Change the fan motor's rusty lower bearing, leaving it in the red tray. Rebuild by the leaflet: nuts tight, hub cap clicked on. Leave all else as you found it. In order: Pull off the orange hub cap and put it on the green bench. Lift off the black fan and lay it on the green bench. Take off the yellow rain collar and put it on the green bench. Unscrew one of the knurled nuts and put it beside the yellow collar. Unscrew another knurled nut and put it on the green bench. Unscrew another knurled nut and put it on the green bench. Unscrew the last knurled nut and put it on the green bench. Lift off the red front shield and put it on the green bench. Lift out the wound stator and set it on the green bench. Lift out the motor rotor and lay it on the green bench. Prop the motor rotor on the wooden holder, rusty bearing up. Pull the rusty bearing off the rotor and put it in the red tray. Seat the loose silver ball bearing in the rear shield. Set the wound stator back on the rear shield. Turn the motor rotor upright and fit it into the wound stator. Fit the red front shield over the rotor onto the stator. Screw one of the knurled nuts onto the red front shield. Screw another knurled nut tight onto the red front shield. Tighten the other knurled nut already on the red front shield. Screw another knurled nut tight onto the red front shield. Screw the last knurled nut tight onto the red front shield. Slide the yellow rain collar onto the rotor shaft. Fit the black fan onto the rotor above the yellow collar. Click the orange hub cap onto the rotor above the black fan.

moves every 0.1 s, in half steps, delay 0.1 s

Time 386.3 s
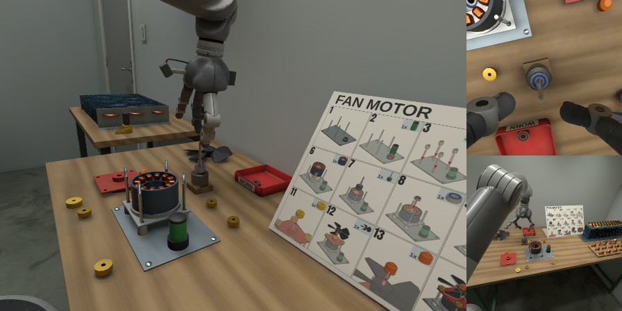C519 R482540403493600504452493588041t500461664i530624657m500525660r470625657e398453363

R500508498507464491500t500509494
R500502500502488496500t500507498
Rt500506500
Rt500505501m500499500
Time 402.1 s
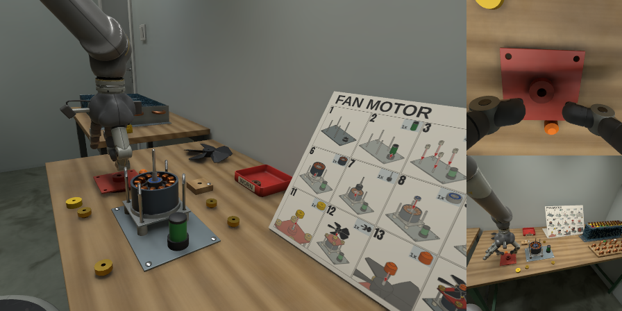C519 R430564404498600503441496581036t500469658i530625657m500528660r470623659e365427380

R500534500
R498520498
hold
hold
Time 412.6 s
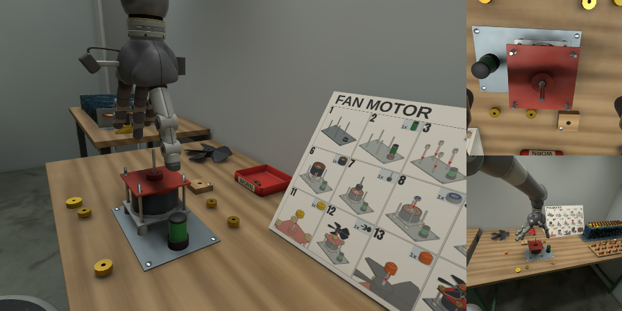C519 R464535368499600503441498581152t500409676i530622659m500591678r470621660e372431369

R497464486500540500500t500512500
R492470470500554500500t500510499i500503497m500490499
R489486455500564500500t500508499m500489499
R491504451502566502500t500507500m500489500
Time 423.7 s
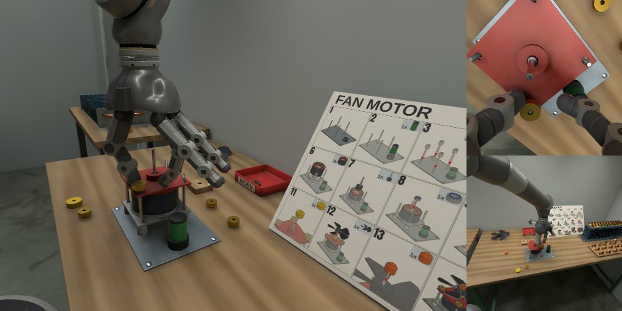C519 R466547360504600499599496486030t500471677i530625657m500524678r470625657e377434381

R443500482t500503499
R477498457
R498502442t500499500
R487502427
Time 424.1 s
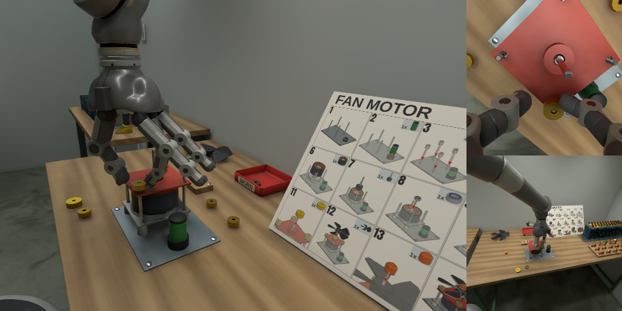C519 R460547353505600499599495486032t500474676i530625657m500529679r470625657e373431378

R504498444m500495499
R553496481
R559500516m500499500
R521502541
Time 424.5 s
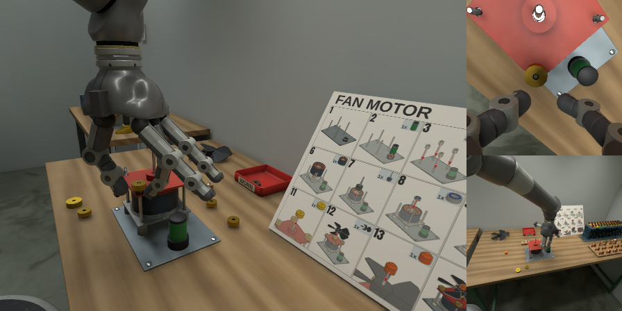C519 R466547347504600499599496485028t500473676i530625657m500524678r470625657e379435377

R500496558
R513498581
R501502568t500508499
R454504525t500510499m500501500
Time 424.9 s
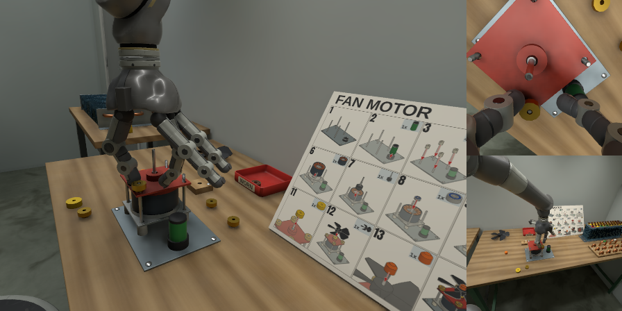C519 R466547359504600499599496486030t500470676i530625657m500524678r470625657e377434381

R441500482t500504500
R475498458t500501500
R498504444t500499500
R489504427m500496499
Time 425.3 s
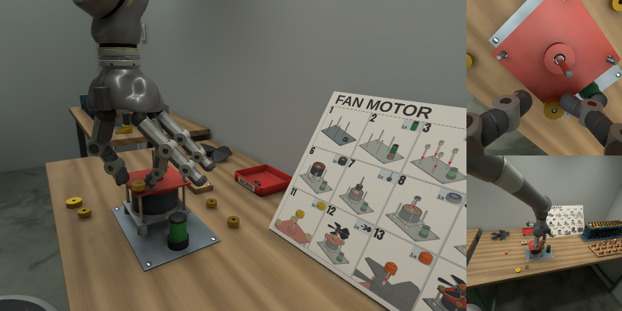C519 R460547353505600499599495486032t500474676i530625657m500529679r470625657e373431379

R507498445m500494499
R551494481
R557500516m500499500
R521500541
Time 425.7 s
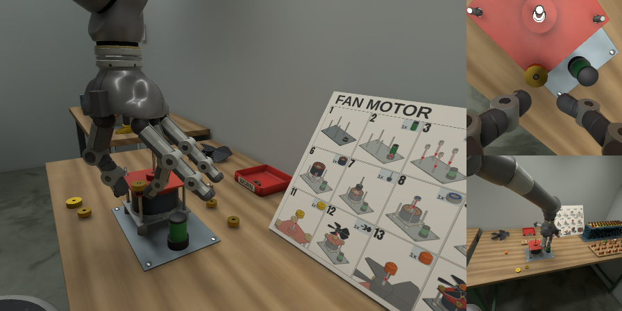C519 R466547347504600499599496485028t500473676i530625657m500524678r470625657e379435377

R502496558m500501500
R513498581
R501502568t500507498
R454506525t500509498
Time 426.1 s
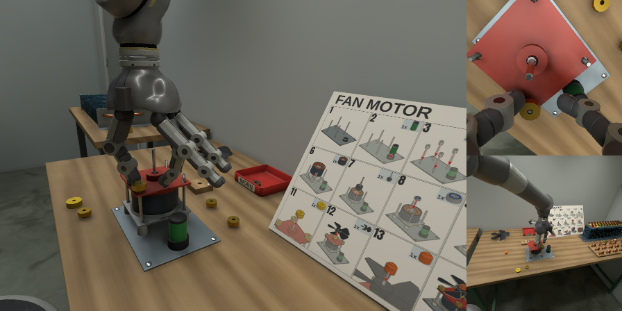C519 R466547359504600499599496486031t500471676i530625657m500525678r470625657e377434381

R441500482t500503499
R477498457t500501500
R498504444
R487504427m500497499
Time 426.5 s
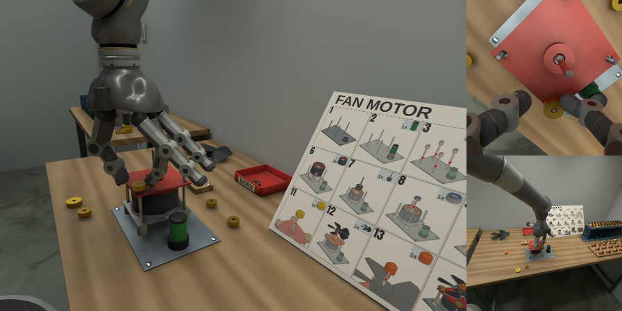C519 R460547353505600499599495486032t500474676i530625657m500529679r470625657e373431379

R505498446m500494499
R553494481m500497499
R559498516m500499500
R521500541
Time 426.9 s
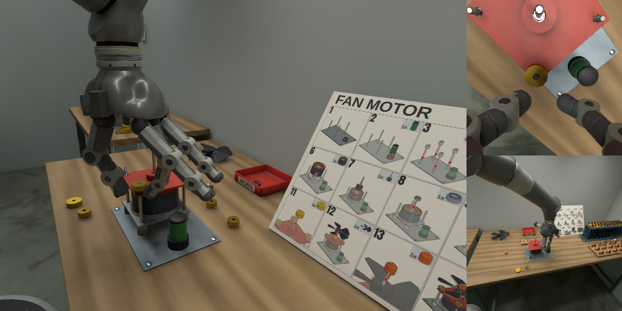C519 R467547347504600499599496485028t500473676i530625657m500524678r470625657e379435377

R500496558
R513498581
R501504568t500507498
R454508525t500509498
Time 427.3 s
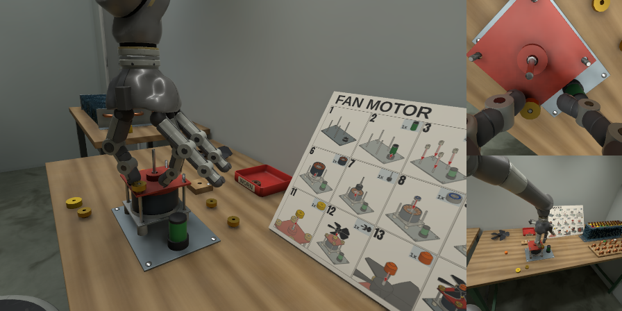C519 R466547359504600499599496486030t500471676i530625657m500524678r470625657e377434381

R443502484t500503499
R477498457
R498502442t500499500
R487502427
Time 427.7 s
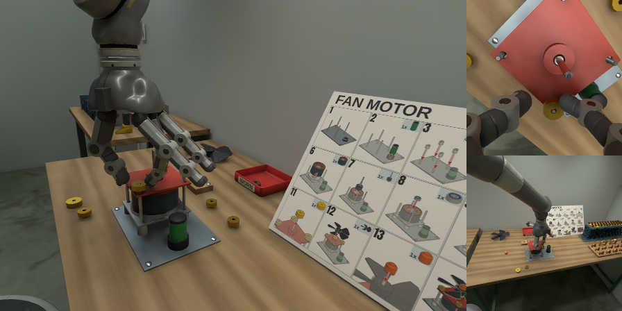C519 R459547350504600499599496486031t500474675i530625657m500528679r470625657e373431379

R505498446m500495499
R553496481
R557500516m500499500
R521500541
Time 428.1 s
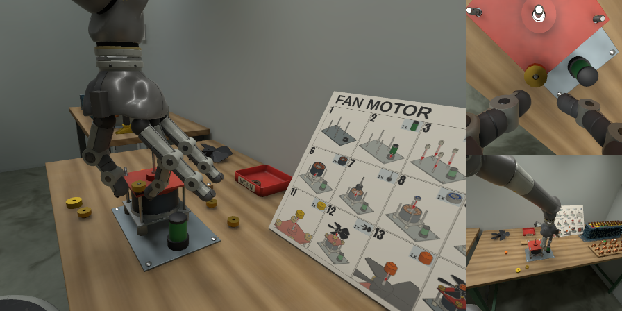C519 R466547347504600499599496485029t500472676i530625657m500524678r470625657e379435377

R502494558
R513498579
R523502569t500508499
R512502527t500509499
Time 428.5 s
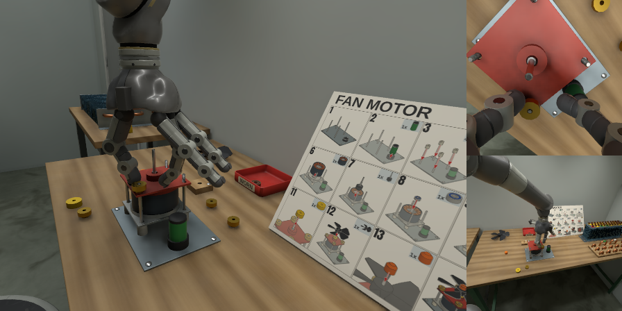C519 R468547360504600499599496486029t500472676i530625657m500524678r470625657e379435381

R500498502t500503500
hold
hold
hold
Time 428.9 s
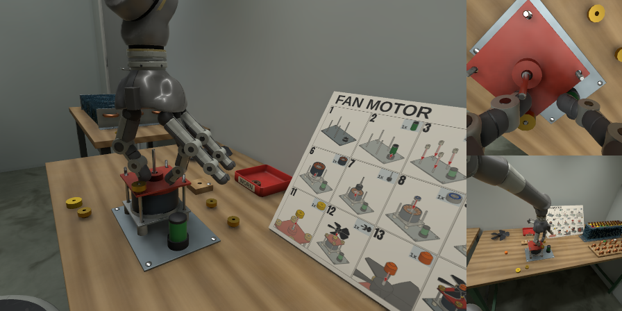C519 R468547360504600499599496485027t500474676i530625657m500524678r470625657e379435382

R462502496
R431504492
R452500473
R491500452
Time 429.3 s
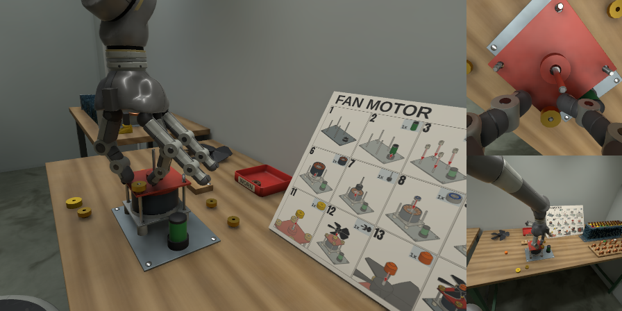C519 R459547357505600500599495485028t500474676i530625657m500525678r470625657e372431380

R498504434m500499500
R489502427m500496499
R521496459m500495499
R562496496m500499499
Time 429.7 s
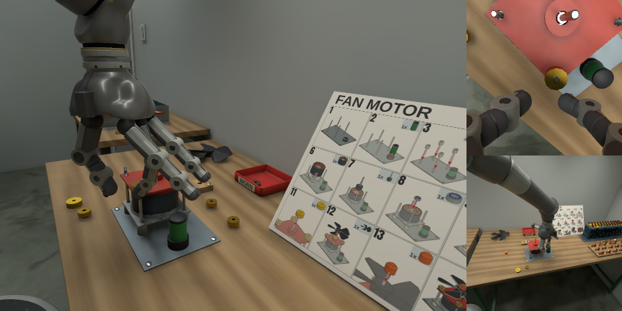C519 R460547345505600500599495485028t500474676i530625657m500525678r470625657e375432376

R548500527
R509498548
R502496568
R513500581t500502499
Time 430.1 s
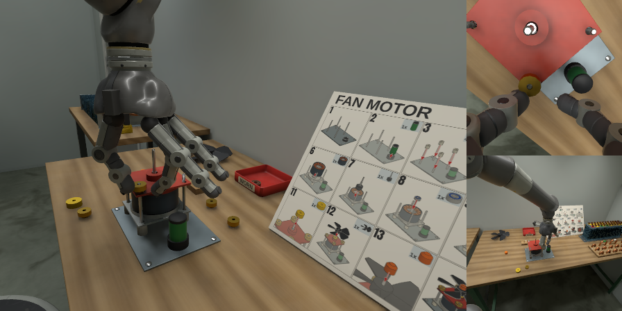C519 R465546352504600499599496485034t500467677i530625657m500524678r470625657e378434379

R486508553t500508498
R440508508
R452500471t500502499
R491500450
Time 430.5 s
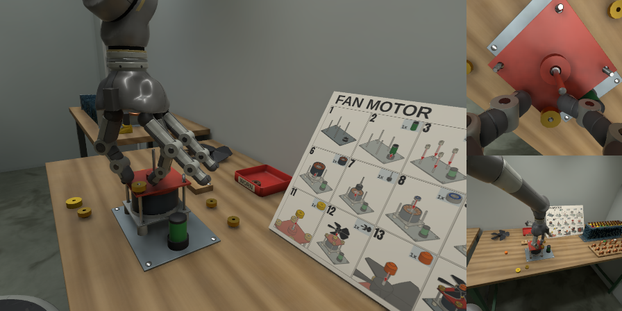C519 R459547357505600499599495486030t500474675i530625657m500527678r470625657e372431380

R498504434t500499500m500499500
R487502429m500496500
R517494459m500495500
R558494498m500498500
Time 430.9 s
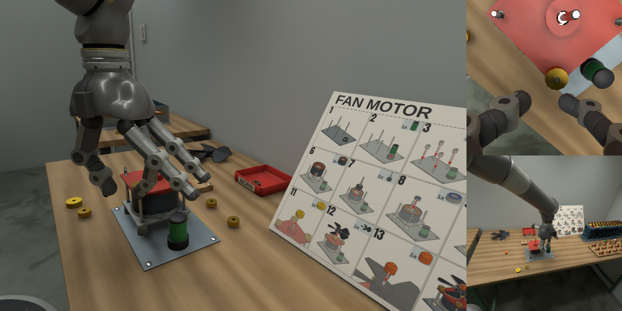C519 R462546345505600500599495485028t500473675i530625657m500524678r470625657e375432376

R546500529
R513500547m500501500
R506496566
R515500579t500503500
